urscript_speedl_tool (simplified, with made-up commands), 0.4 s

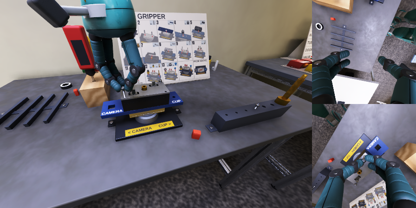R -67 105 204, 4 100 -1, -86 3 50, 6, tips 0 -10 145, 12 10 144, -12 17 146. L -328 -44 137, 0 100 0, 47 0 -88, 66, tips 0 42 142, 12 -41 143, -12 -41 142. Base. Head 0 38. Camera 233, 0 61 79, 100 0 0

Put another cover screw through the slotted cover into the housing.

right: speedl(in_tool([0.002, 0.000, 0.027, 0.00, 0.00, 0.00]), a=5)
right: rq_move(249)
right: set_thumb([0.000, 0.000, 0.000])
right: set_index([0.000, 0.000, 0.000])
right: set_middle([0.000, 0.000, 0.000])
left: speedl(in_tool([0.000, 0.000, 0.000, 0.00, 0.00, 0.00]), a=5)
left: rq_move(123)
left: set_thumb([0.000, 0.000, 0.000])
left: set_index([0.000, 0.000, 0.000])
left: set_middle([0.000, 0.000, 0.000])
set_base([0.000, 0.000, 0.000])
set_head([0.00, 0.00])
